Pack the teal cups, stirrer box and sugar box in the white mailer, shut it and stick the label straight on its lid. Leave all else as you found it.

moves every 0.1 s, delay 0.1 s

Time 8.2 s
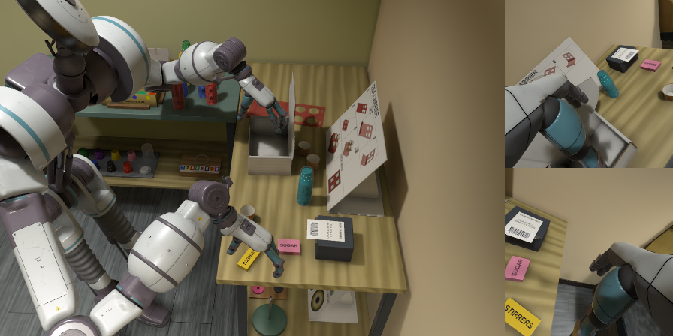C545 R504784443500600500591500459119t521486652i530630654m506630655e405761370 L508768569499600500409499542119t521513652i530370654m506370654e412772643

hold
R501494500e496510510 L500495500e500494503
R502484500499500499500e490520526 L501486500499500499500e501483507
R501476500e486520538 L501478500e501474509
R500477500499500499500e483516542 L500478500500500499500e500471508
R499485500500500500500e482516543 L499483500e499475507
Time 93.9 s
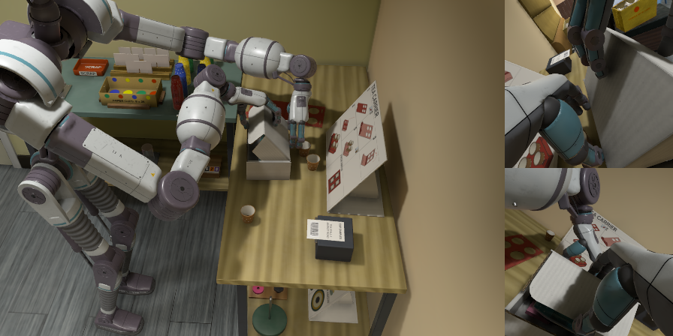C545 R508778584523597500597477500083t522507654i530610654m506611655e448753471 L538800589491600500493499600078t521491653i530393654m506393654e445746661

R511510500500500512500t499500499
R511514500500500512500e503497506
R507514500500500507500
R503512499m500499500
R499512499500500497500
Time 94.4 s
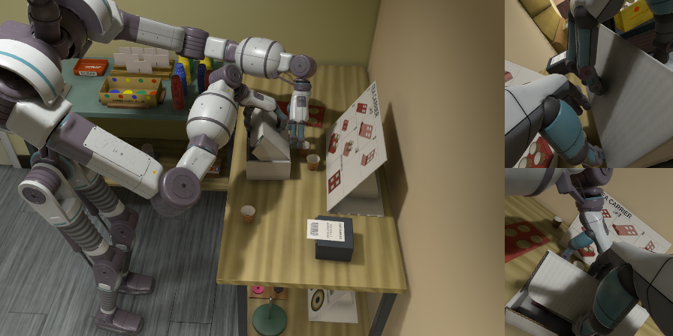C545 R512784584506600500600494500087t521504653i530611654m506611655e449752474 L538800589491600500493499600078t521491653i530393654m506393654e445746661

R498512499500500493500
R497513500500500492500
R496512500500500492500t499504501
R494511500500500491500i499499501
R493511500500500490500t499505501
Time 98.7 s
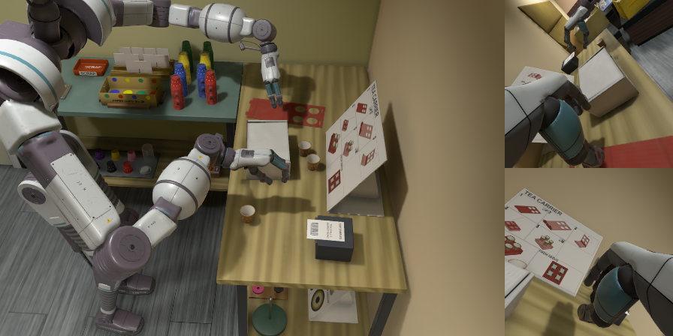C545 R523791521561579497579439488034t521530653i529585654m506585654e418754419 L522791636521598495490507599078t522491653i530393654m506393654e406731698

R512512447500504482500t500503500i500497500m500499500e473502480
R512512448500503483500t500501500i500501500m500500501e476502484
R511511452499503484500i500501500e480502488
R510510457499503486500t500499500e486502492
R508506469500502489500e491501496
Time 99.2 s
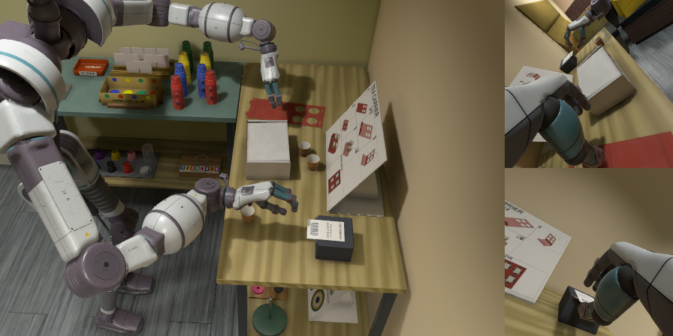C545 R530795494582557493556418484033t521532653i530585654m506585655e406754411 L522791637522598496490507599078t522491653i530393654m506393654e406731698

R505504481500501493500e495501498
R503501491
hold
R500500500
hold
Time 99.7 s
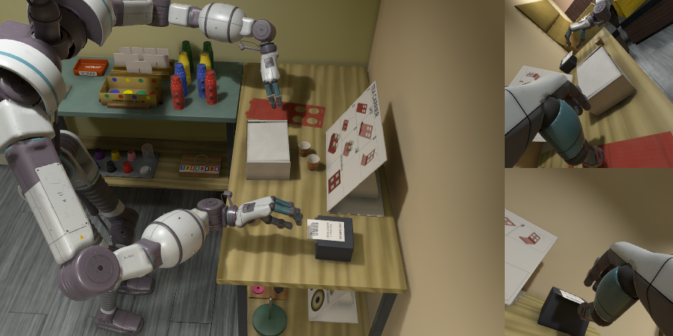C545 R533796486586550492548414483033t521531653i530585654m506585655e405754410 L522792637521598496490506599078t522491653i530393654m506393654e407731698

R500502500
R504505499
R509508499
R515511498
R519512497
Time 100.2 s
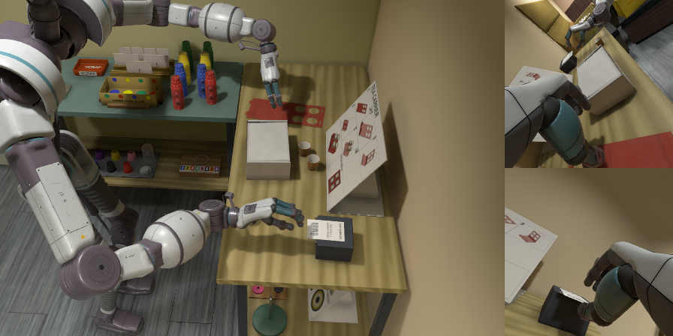C545 R535799486586550492548414483033t521531653i530585654m506585655e406756412 L522792637521598496490506599078t522491653i530393654m506393654e407731698

R519509498
R517504498t500501500i500499500m500498500e511500507
R513501499t500504500i500496500m500495500e509498505
R509500499m500495500e506499503
Rt500504500i500496500m500495500
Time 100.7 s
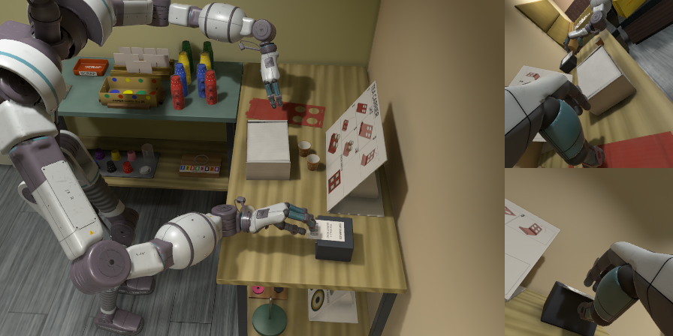C545 R544802485586550492548414483029t522533653i529583654m506582655e411756416 L522792637521598496490506599078t522491653i530393654m506393654e407731698

Rt500503500i500496500m500495500
Rt500503500i500496500m500495500
Rt500503500i500495500m500494500
Rt500504500i500495500m500494500
Rt500504500i500495500m500494500
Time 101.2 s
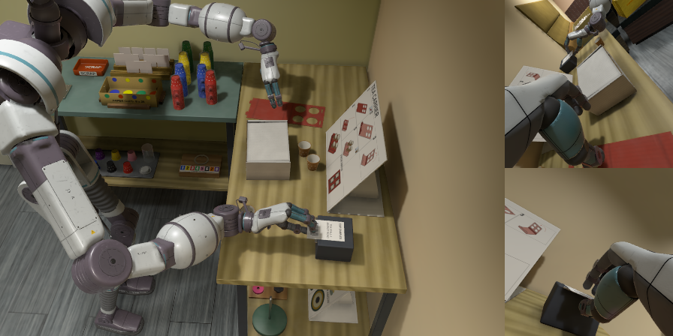C545 R545802485586550492548414483018t522537653i529577654m506575655e411756416 L522792637521598496490506599078t522491653i530393654m506393654e407731698

Rt500504500i500495500m500494500
Rt499504500i500495500m500494500 Lt516492502i501490499m500496501
Rt499504500i500495500 Lt551465495i503471494m500482501
Rt500505500i500495500m500499499 Lt567435475i505451482m500448493
Rt500506500i500495500 Lt550414453i507444469m500436482
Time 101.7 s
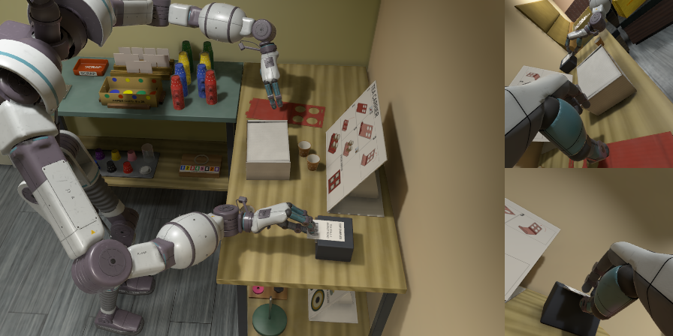C545 R545802485586550492548414483006t522542653i529569655m506568656e411756416 L522792637521598496490506599078t542482655i531381653m506387655e407731698

Rt500503499i500499499m500496498 Lt502412443i505461473m500446476
Rt500502499i500500499 Lt481440458i503482484
Rm500495498 Lt483472479i501493493m500487489
Rt500503499m500496499 Lt491492495m500492492
R501500499t500505499i500499500 Lt495498500
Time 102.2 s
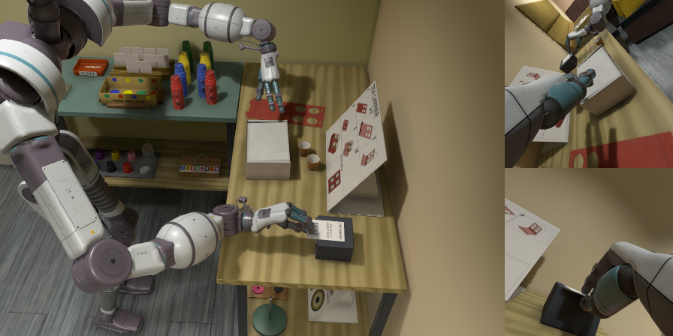C545 R545802485586550492548414484004t521543654i529566654m506567655e411756416 L522792637521598496490506599035t577374591i538323620m506314630e407731698

R500496499t501509497i500497499m500495498 Lt496498500i500500499
R499491500t501510497i500496499 Lt498499501
R497486500i500496499m501494498
R494482500 Lt499500500
R493479501i500496498e498492491 Lt501500500
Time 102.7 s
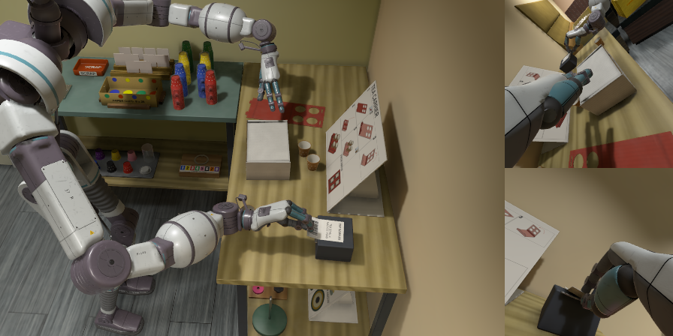C545 R544797485586550492548414483000t522547652i530565654m506564654e410754413 L523792637521598496490507599035t574373592i538323619m506310626e407731698

R492478502e498491491 Lt499500500
R490474501i500496498e496490489
R487468504500500499500e495490489 Li500500501
R485469517500500495500e499498498
R485473532499499492500e505507509
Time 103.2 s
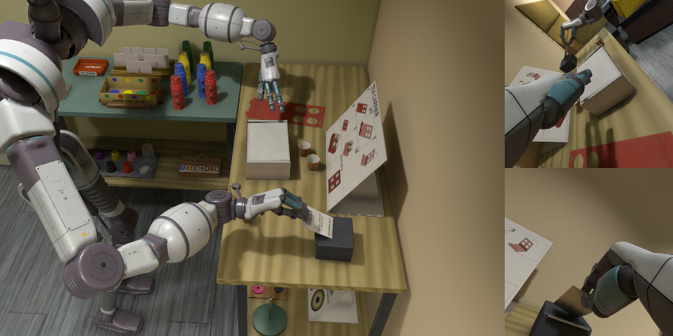C545 R539784486586550492548414483000t522547652i530565653m506564655e408750409 L522792637521598496490507599035t572372592i538322619m506310626e407731698

R486480544499499492500e510514518
R487483549499499493500e513516523 Li500500499
R487488552499499495500e514516527
R486491552499499497500e514516528 Li500500499
R486493552500498498500e513516530
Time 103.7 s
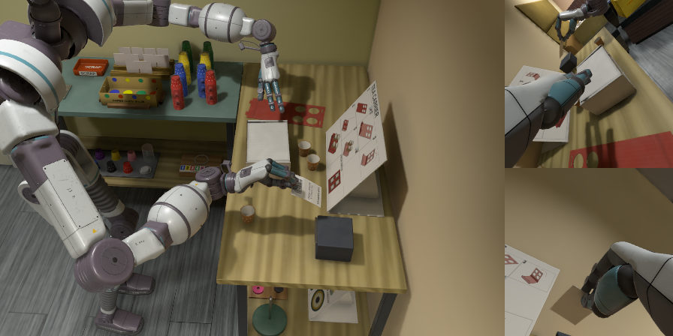C545 R531772511592538492537408486000t522547652i530565653m506564655e415758421 L522792637521598496490506599035t572372592i538323619m506310626e407731698

R486496552e512517531
R486497552500499500500e512516533
R486500552500498501500e512516535
R486501551e511516536
R486503551500498502500e510515537
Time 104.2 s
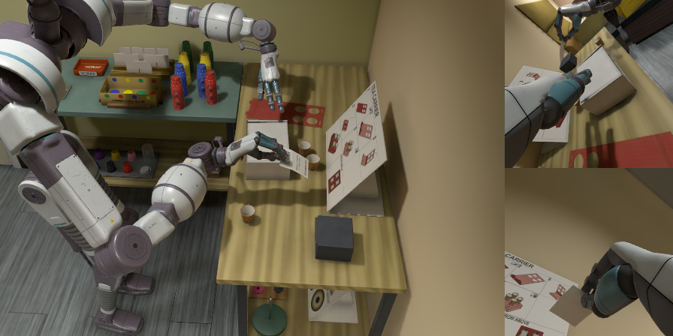C545 R523771539592538495537408486000t522547652i530565653m506564655e421767439 L522792637521598496490506599035t572372592i538323619m506310626e407731698

R486504551500498503500e508514539
R485505551500498503500e507514540
R484507551501498504500e506514541
R485508551501498505500e505512541
R487506547500498505500e503509539
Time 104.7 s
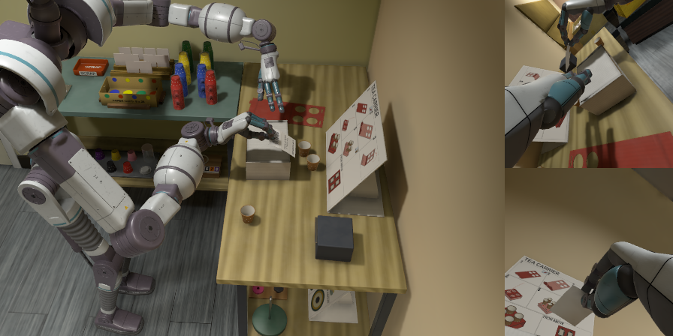C545 R514774567590543498543411487000t522547652i530565653m506564655e424774461 L522792637521598496490506599035t572372592i538323619m506310626e407731698

R488506541500498505500e501508534
R491505530501498504500e501506525
R494503519501499503500e501503516
R498501508t499505499i500495499
hold
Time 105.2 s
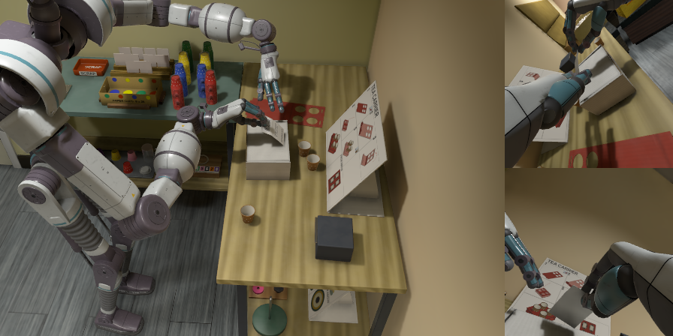C545 R509776584587550500549414487000t522547652i530565653m506564655e425777473 L522792637521598496490506599035t572372592i538323619m506310626e407731698

R500500500
hold
Rt499507498i499495497m500496498
hold
R500501500498499500500 L500501499
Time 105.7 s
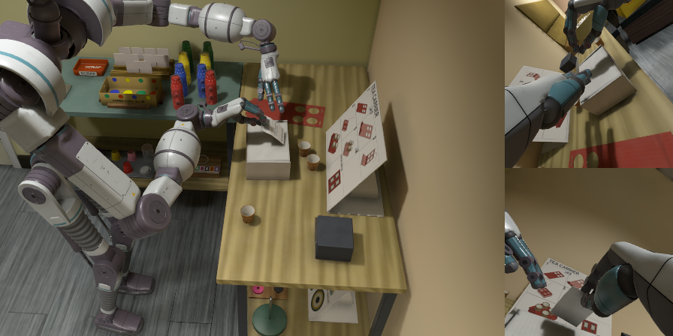C545 R509776584587550500549414487000t522547653i530564653m506563655e425777473 L522792637521598496490506599035t572372592i538323619m506310626e407731698

R499503500495498500500 L499501496
R498506500492496500500 L499502493
R497508500490495500500 L499504489
R495510500492496500500 L499505486
R494513500496497500500 L498506484500499500500
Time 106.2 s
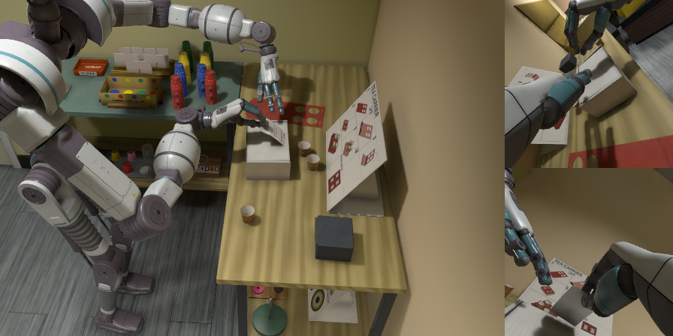C545 R508779584587549499549413501000t522547653i529564653m506563654e426775469 L522793633521598496490506599035t572372592i538323619m506310626e407733697

R492514500498499500500e497502497 L498506482
R491514500e496503499 L497508478
R492513501e495504500 L497508476
R494513500 L497509475
R495512500 L497511477
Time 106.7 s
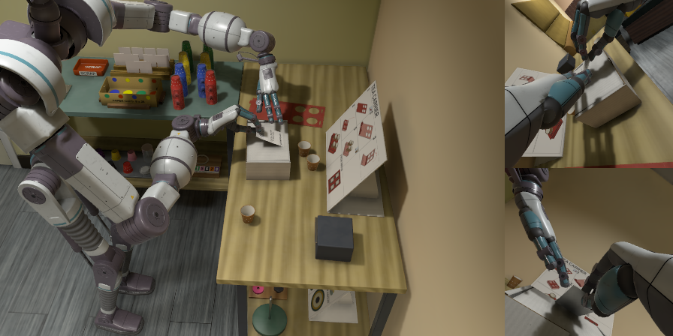C545 R504785584587549499549413504000t522547653i529564653m506563654e424777469 L521796623521598496489506599035t572372592i538323619m506310626e408736695

R497511500 L497513482
R498510500 L497514489
R499508500 L498515493
R499505500 L498515496
R500502500 L499513498e500503498
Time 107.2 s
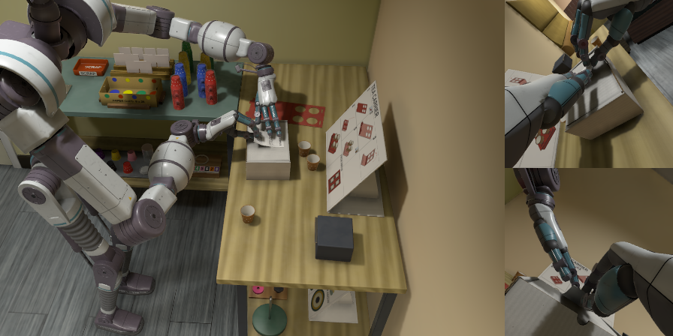C545 R503791584587549499549413504000t522547653i529564653m506563654e421779469 L519804614521598496489506599035t572372592i538323619m506310626e409742691

Rt500503499i500497499m500498499 L500511500e500501499
Rt500501500i500499500m500499500 L500508500i500501501
Rt500499500i500501500m500501500 L499507500m501500500
Ri500501500
Rt500499500i500502500m500502500 Lm501501501
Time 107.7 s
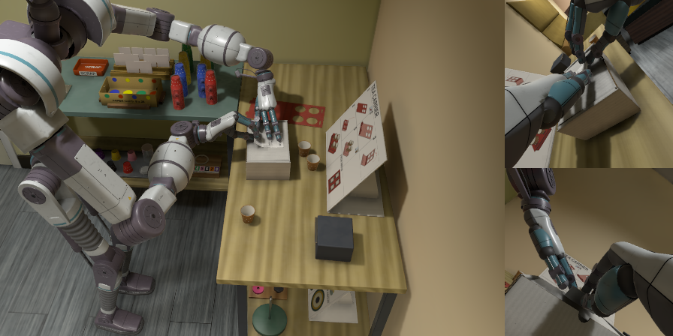C545 R503792584587549499549413504000t522545653i529565653m506564655e421779469 L519808614522597494489508599037t572372592i537321617m506309624e409743691

Ri500502500m500502500
Rt500496499i500505500m500505500 Li501502504m501502502
Rt500493500i500508501m500510500
Rt500492500i500508501m500510500 Li500504505m502503503
Rt500494500 Li501502503
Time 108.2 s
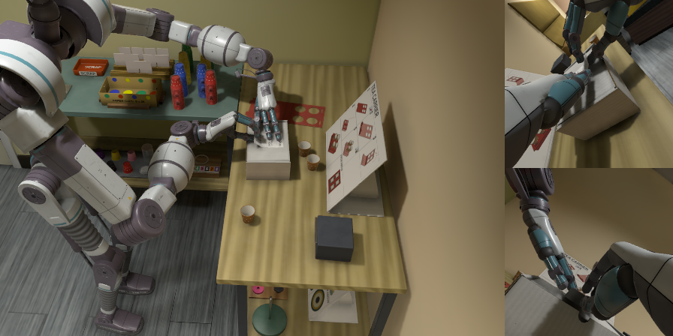C545 R503792584587549499549413504012t522540653i529572654m506572654e421779469 L519808614522597494489509599037t572372592i537321617m506309624e408743691

Rt500496500i501503501 Li501503503m502503503
Li501502502m501503503
R500499500t499499500 Lm501503504
R500498500t499500500 L500503501i500504505m501504505
Rt499501500 Li500505506
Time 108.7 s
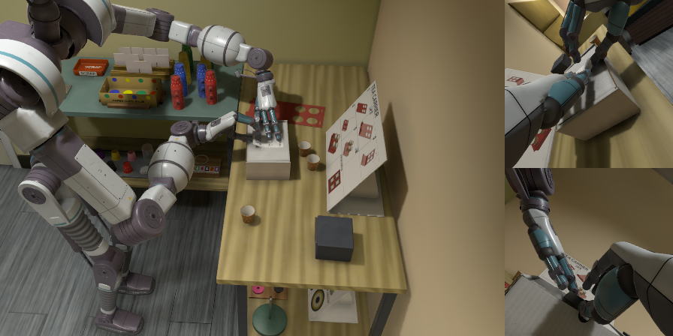C545 R503792584587549499549413504022t522534653i530576655m506576655e421779469 L519808614522597494489509599036t572372592i538321617m506310624e409743691

R500498500t499502500 Lm501503504
Rt499503500 Li500504504m501503504
R498498500 Li500504504
R496498500t498503499 Li500505505
R495497501t498504499 Lm501503503
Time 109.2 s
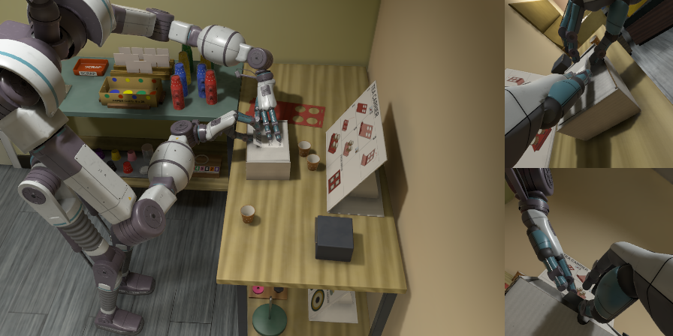C545 R503791584587549499549413504021t522535654i530576655m506576655e421778469 L519808614522597493489509599036t572372592i538322618m506310626e408743691

R494497501
R493497500t498505499e501499498 Lm500503503
R492498500 Lm499503503
R492497501t499505499
R488498501t499505498 Li498504505m498503503
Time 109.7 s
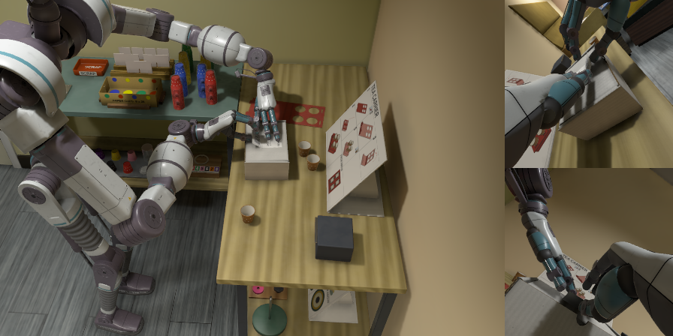C545 R500790584587549499549413504019t520537653i530576655m506576655e421779469 L519808614522597493490510599035t572372592i539323619m508310626e408743691

R485499501t501501500 Lm498503503
R483499500t501496501i500503500m500503500 L501502501m498503503
R484498496500500501500t501492501i500507500m500507500e495502493 L500496501m498503504
R484495489500500502500t501489500i500510500m500510500e496500487 L498490501505499501500m498503504
R483490480500500504500t500488500i500511500m500511500e494498478 L494485501506499501500
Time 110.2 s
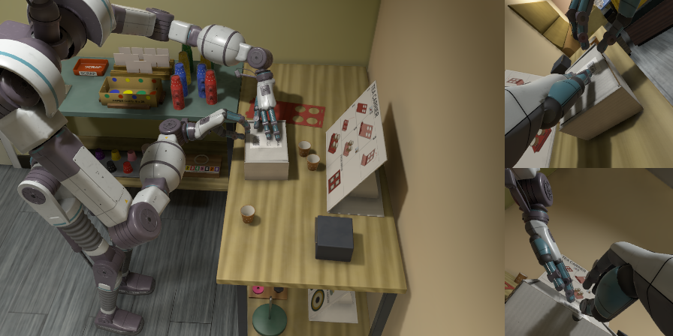C545 R492789583587550499550414504026t521535653i530581655m506581654e418780465 L519806614522597494490508599033t572372592i537325622m506313628e409741692

R483487473500500506500t500488500i500511500m500511500e491497472 L487484500507500501500i500499499m500498498
R485484468500501508500t500489500i500511500m500511500e491495469 L478485500508500501500i500497497m501497496
R488483464500501510500t500489500i500511500m500511500e492492467 L476491500509500501500i501497496
R493481458500501512500t500489500i500510500m500510500e494488462 L481500500507500501500
R497481454500501513500t500493500e495484459 L490507500504500501500
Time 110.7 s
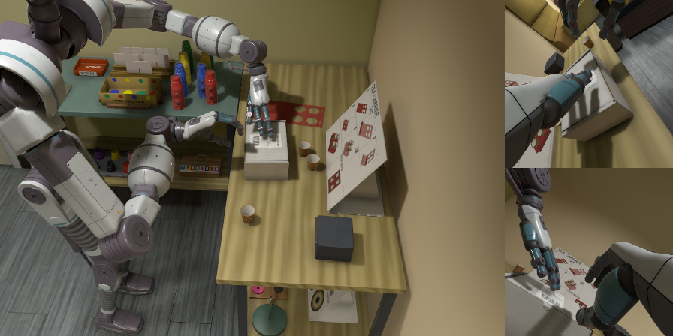C545 R483781566578562499562422504061t521517653i530598655m506598655e414776448 L510800615521598508489494599034t572372592i537324621m506311626e406733697

R501481453500501514500t500497500e496481460 L496510500502500501500i500499499
R503482458500501513500e497481465 L500509500
R502486469499501510500e499484474 L500507500m500500501
R501492481499501506500e500490484 L499503501
R501496492 L499497500m501501502
